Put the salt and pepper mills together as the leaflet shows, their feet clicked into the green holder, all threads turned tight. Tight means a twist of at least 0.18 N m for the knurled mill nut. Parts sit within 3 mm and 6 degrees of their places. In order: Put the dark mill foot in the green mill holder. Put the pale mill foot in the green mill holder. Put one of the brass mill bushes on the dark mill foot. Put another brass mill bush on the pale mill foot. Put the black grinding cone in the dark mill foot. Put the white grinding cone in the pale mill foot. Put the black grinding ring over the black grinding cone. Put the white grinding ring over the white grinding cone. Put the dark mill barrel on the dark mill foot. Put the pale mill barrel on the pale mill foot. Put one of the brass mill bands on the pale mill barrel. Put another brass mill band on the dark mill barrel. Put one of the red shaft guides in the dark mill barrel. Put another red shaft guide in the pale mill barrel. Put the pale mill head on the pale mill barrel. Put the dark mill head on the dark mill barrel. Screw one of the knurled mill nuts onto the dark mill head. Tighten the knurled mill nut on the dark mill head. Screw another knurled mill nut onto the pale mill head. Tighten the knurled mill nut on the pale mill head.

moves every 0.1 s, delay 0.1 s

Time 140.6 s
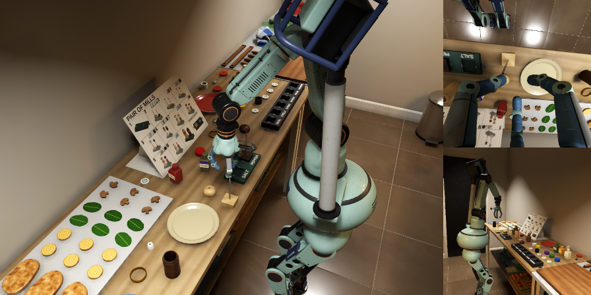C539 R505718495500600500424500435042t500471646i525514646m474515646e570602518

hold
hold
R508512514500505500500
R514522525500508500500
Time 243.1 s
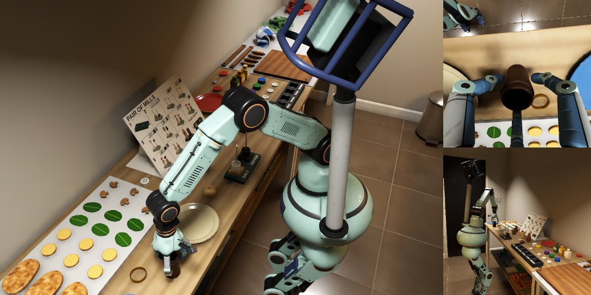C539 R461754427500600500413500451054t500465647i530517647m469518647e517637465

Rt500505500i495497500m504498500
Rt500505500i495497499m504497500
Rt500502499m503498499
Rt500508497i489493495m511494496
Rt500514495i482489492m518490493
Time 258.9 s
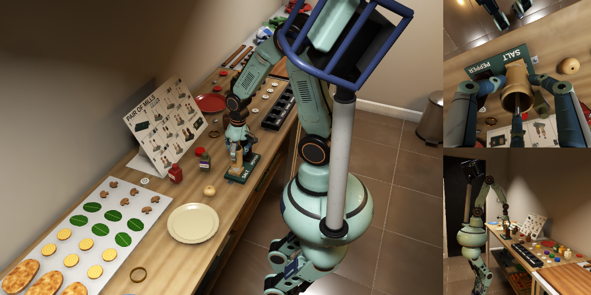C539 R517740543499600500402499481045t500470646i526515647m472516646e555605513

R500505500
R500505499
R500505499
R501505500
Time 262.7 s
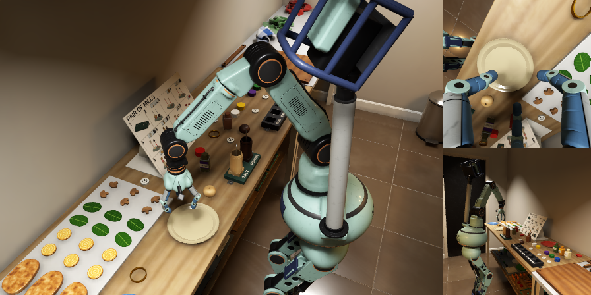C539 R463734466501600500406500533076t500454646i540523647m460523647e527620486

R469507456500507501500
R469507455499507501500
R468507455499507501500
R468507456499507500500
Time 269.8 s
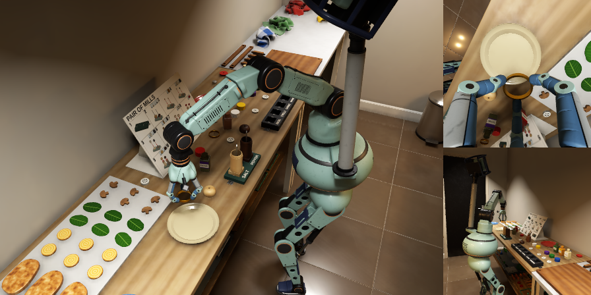C539 R470734485500600500405500530048t500470646i527516646m470517646e539643533

B495461507
B495462507
B496462507
B496464507
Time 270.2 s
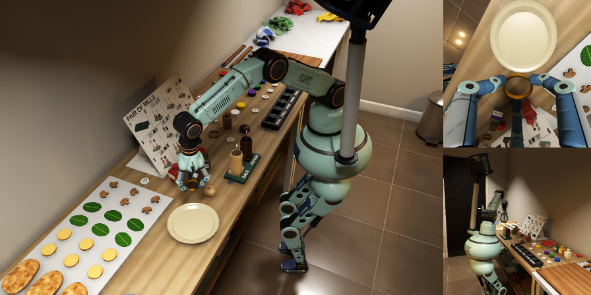C539 R476734498500600500404500528048t500470646i527516646m470517646e543643548

B496466506
B495467506
B495468506
B496469506
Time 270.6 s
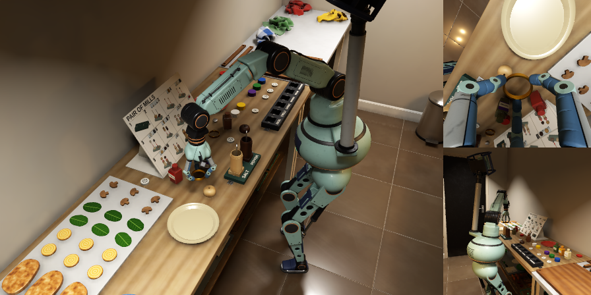C539 R481734511500600500403500526048t500470646i527516646m470517646e548643561

B497471505
B497473505
B497475505
B497477504
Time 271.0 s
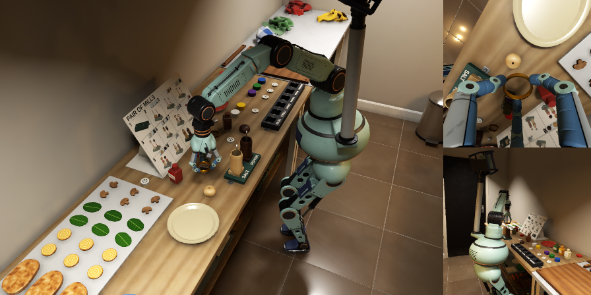C539 R485734521500600500403500524048t500470646i527516646m470517646e551643572

B497479503
B497481503
Ri485493495m514492495 B498484503
B498486503
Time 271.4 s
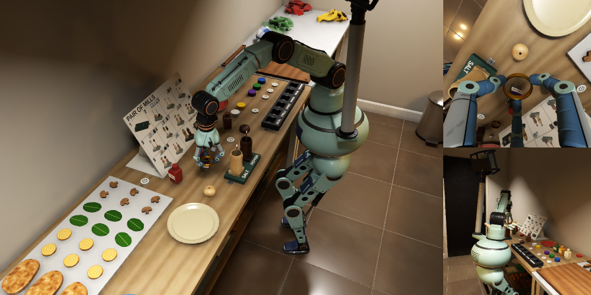C539 R488734529500600500403500523048t500470646i527516646m470517646e553643580

B498488502
B499491502
B499494501
B500496501
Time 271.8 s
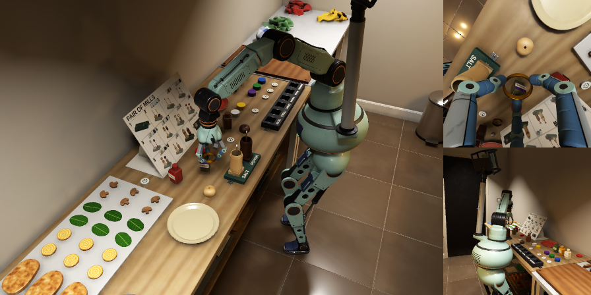C539 R490734533500600500403500523048t500470646i527516646m470517646e554643584

hold
hold
hold
hold
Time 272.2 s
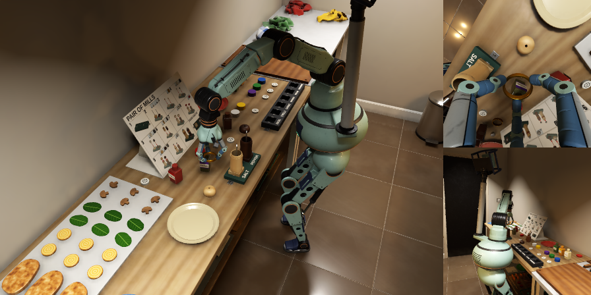C539 R490734533500600500403500522048t500470646i527516646m470517646e554643584

hold
hold
R510493503
R522485506500499500500
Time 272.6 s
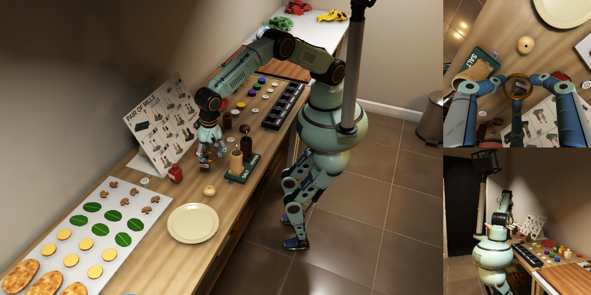C539 R491733533500600500403500522048t500470646i527516646m470517646e555641585

R532477509500494500500
R538473510500487500500
R541474511500476500500
R541482511501467500500
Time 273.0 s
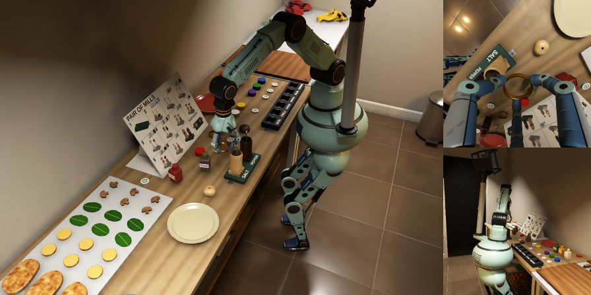C539 R507722538500600499400500502048t500470646i527516646m470517646e566626592

R534504509501462500500
R524527507501463499500
R512532503500471499500
R503526501500479500500
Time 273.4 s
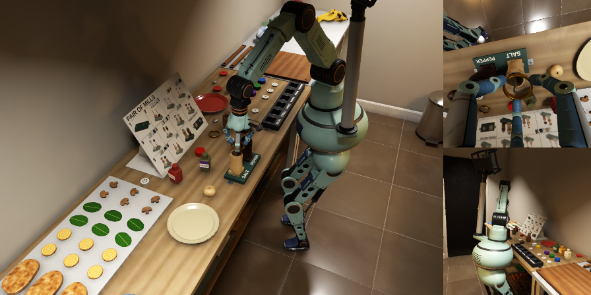C539 R518730541500600500413500451048t500470646i527516646m470517646e571622593

R500515501500489500500
hold
hold
R500499500500500500500i486492495m515493495
hold
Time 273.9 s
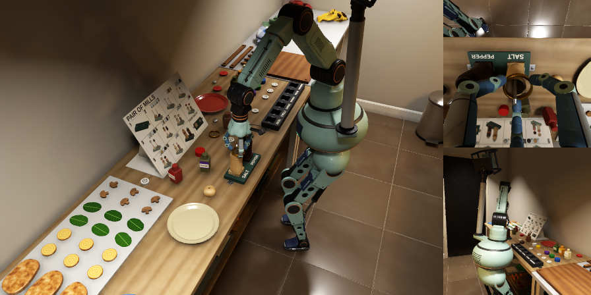C539 R518733541500600500418500443048t500470646i527516646m470517646e569623592

hold
hold
R499501501
R498502502
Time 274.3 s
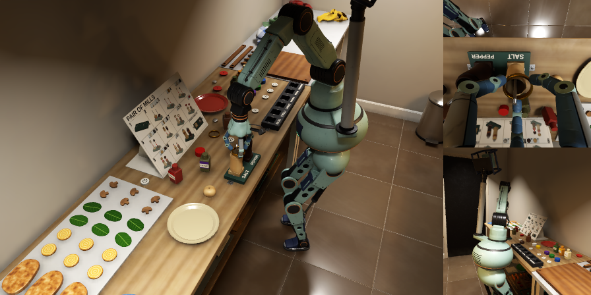C539 R518733541500600500418500443048t500470646i527516646m470517646e569623592

R497502503
R497501504
R498501504
R498502503
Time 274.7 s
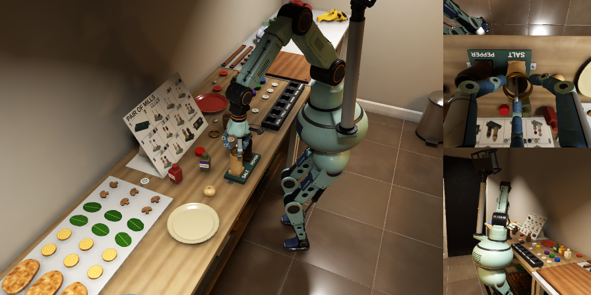C539 R517734543500600500418500443048t500470646i527516646m470517646e569623593

R498503502
R499504501500501500500
R500504500500508500500
R500503500500515500500
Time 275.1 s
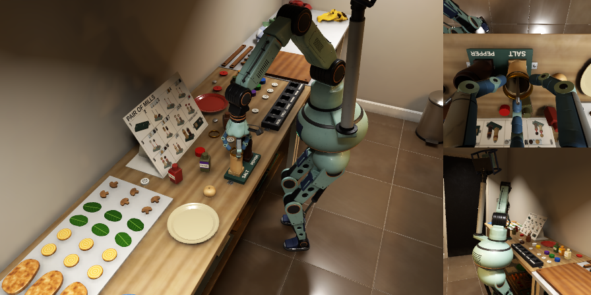C539 R517736543500600500415500447048t500470646i527516646m470517646e568624593

R500502500500518500500
R500502500500518500500
R500503499500518500500
R500503499500517500500
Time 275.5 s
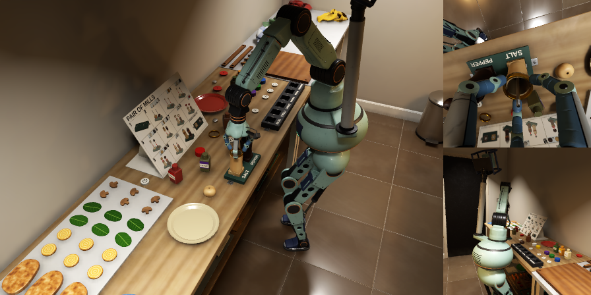C539 R517737543500600500404500472048t500470646i528516646m470517646e568624592

R500503500500511500500
R500503500
R500502500m513492496
R500501500
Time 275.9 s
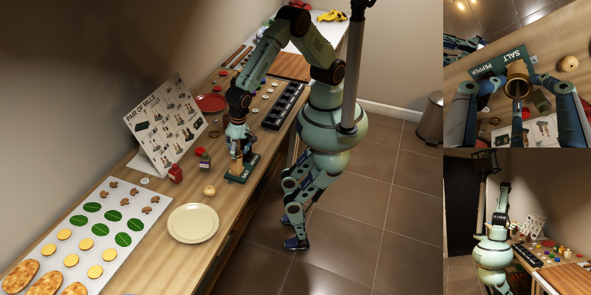C539 R517738543500600500402500481048t500470646i528516646m470517646e567625592

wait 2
Rt500508498i489495497m511494497
R500499500t500503499i496498499m504498499
R500498500t500499500i501500500m499501500
R500495500t500497500i503501500m497502500
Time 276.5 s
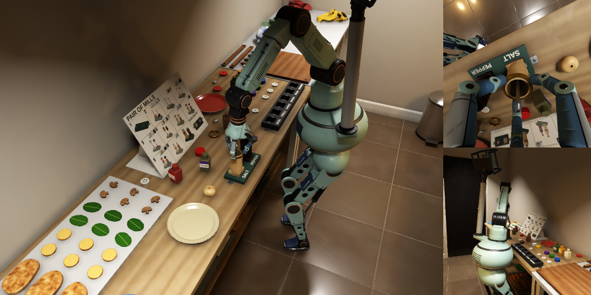C539 R517738543500600500402500481050t500469646i528517647m469517646e567625592

R499485502500501500500t500495500i504502500m496502500
R495477506500502500500t500484500i512507500m488507500
R486480519500503500500t500486500i510506500m492505500
R477489532500504499500t500490500m495503500
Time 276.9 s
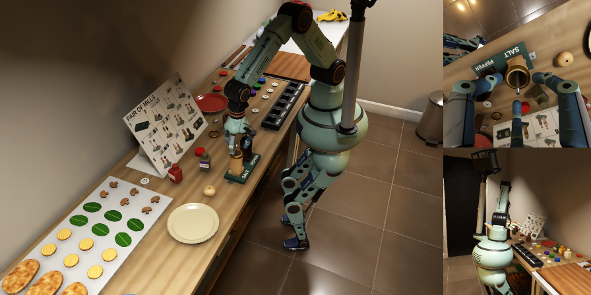C539 R514730547500600500401500484072t500457647i537521647m460522646e569622596

R473499540500505499500
R474506543500504500500
R477508544501504501500
R478509545501505501500
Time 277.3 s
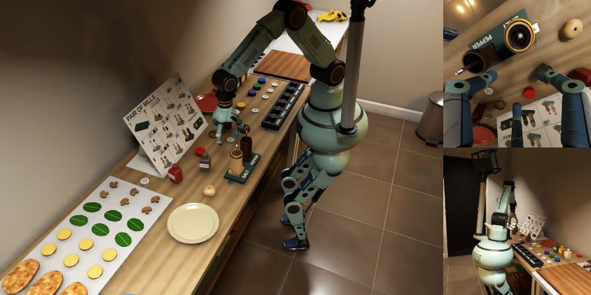C539 R502731566500600500400500491076t500454647i540523647m460523646e564622604

R481509546500504500500
R484509547500504500500
R487509548501504500500
R490509548501504500500
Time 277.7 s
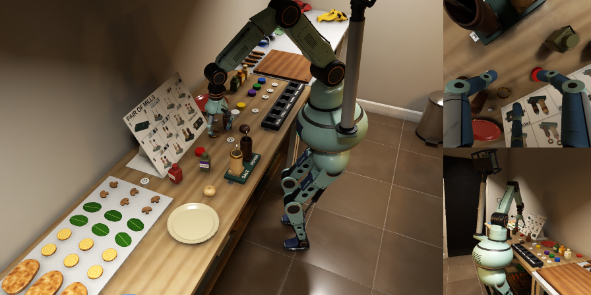C539 R495735586501600500400501497076t500454647i540523647m460523646e560622612

R493509550501504501500
R495510548500504501500
R497518543500504500500
R499527536501504500500
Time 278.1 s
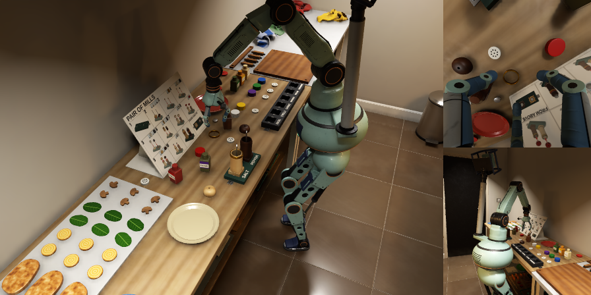C539 R493741607500600499400500503076t500454647i540523647m460523646e558623620

R499529522501504500500
R500525508
R500514501501501500500
R500505500
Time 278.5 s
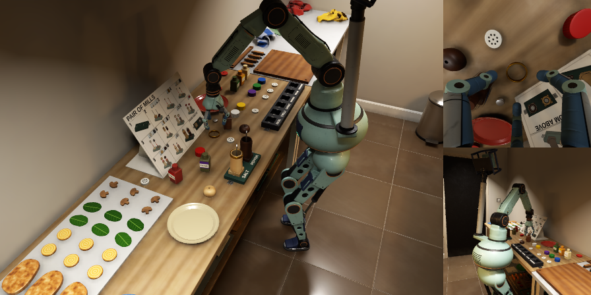C539 R492751613501600500400501507076t500454647i540523647m460523646e553628622

hold
hold
hold
R501509499t500505500i496498500m504498500
R501520499499500501500
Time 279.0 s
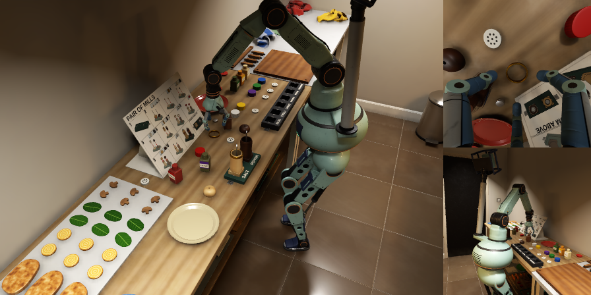C539 R492753613500600500400500507075t500454647i540523647m460523646e552628622

R501526500t500505500i496497500m504498500
R500526500t500505500i496497500m504498500
R500521500t500505500i496497500m504498500
R500515500t500505500i495498500m504498500
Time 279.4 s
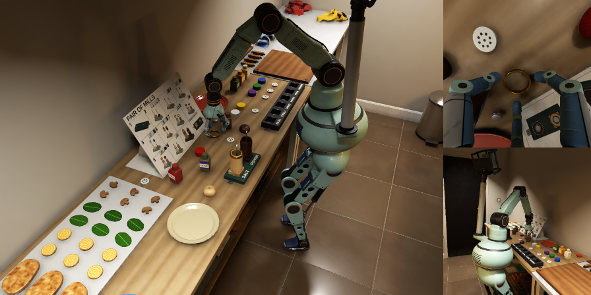C539 R493764613500600500400500507063t500461647i535520647m465520646e547634621

R500508500t500505500i495498500m504498500
Rt500505500i495498500m504498500
Rt500505500i496497500
Rt500505500i496497500m504497500
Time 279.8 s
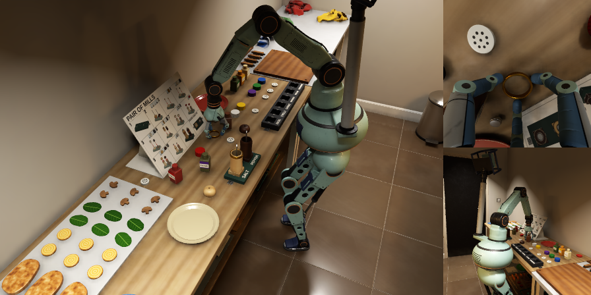C539 R493765613500600500400500507055t500465647i530517647m468519646e546635621

Rt500505500i496497500
Rt500505500i495497500m504498500
Rt500501500i499499500m501500500
Rt500505498i494496497m506497498
Rt500510497i488493496m511493497
Rt500513496i485492494m514492495
R500500500i486493495
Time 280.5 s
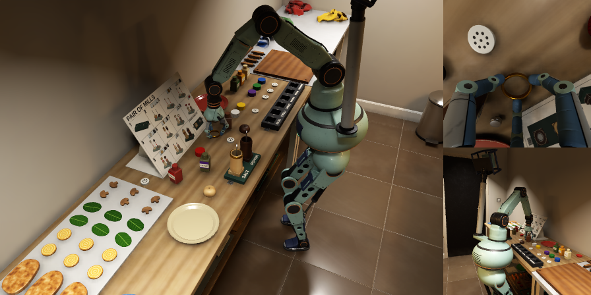C539 R493765613500600500400500507049t500468646i527515646m470517646e546635621

R500488500500497500500
R500473499500494500500t500511497i487492495
R502459496500492500500
R506452491500490500500
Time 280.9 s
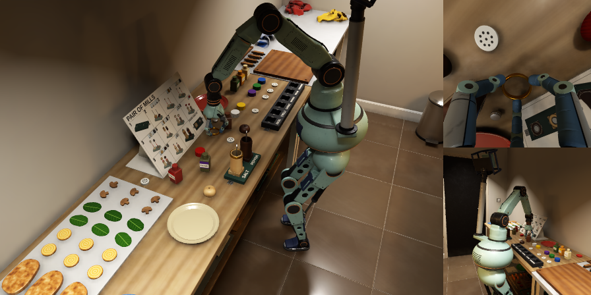C539 R493757612500600500400500501048t500469646i526516646m470517646e551629621

R513453483500489500500
R519460475500490500500
R523465467500489500500
R527472463500489499500
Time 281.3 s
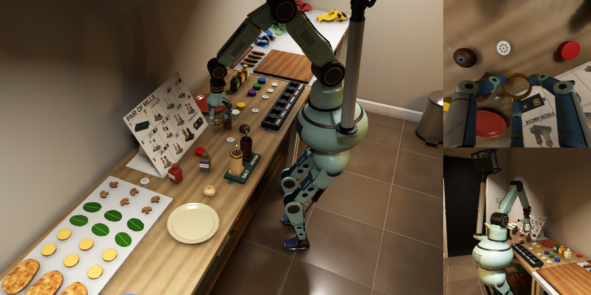C539 R499738604499600500401499485048t500469647i526515646m470517646e565617619

R528475462500489499500
R528475462500489499500
R528476462500490499500
R528476461499490500500
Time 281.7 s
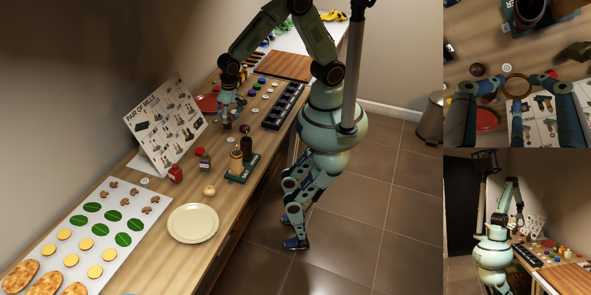C539 R512727587500600500405500469048t500469647i526515646m470517646e576611615

R528479461499489500500
R528485461500489499500
R523508468500489499500
R516530477499490499500
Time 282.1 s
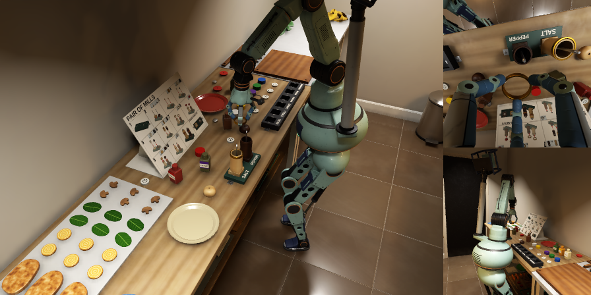C539 R524719571499600500411499454048t500469647i526515646m470517646e582609612

R508535488499492499500
R502528496500494500500
R500516500
R500505501499499500500
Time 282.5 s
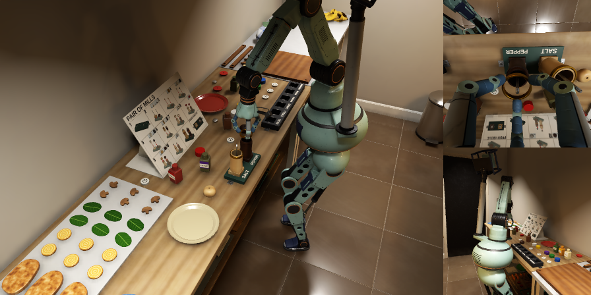C539 R527733566500600500417500444048t500469647i526515646m470517646e577613607

hold
R500499500
hold
hold
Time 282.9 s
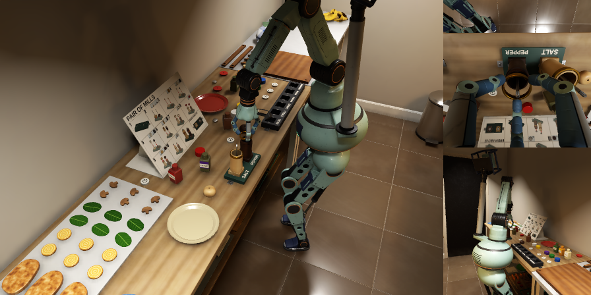C539 R527733566500600499417500444048t500469647i526515646m470517646e577612607

Rm514493496
R501502500501500500500
R501504499
R501504498
R501503498
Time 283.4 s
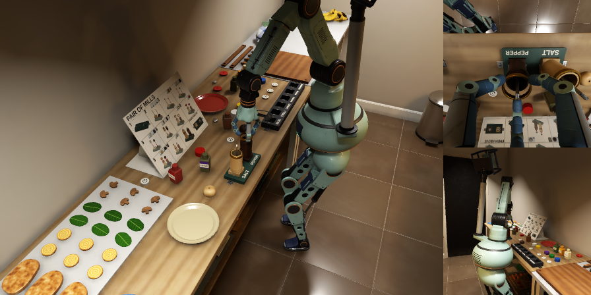C539 R527734566500600500417500444048t500469647i526515646m470517646e577613606

R501504499
R501504500500501500500
R500504500500508500500
R500503500500515500500
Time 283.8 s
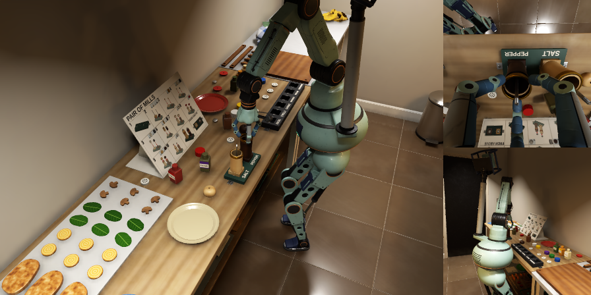C539 R528736565500600500415500448048t500469647i526515646m470517646e576614605

R500502500500518500500
R500502500500518500500
R499502499500518500500
R499502499500517500500
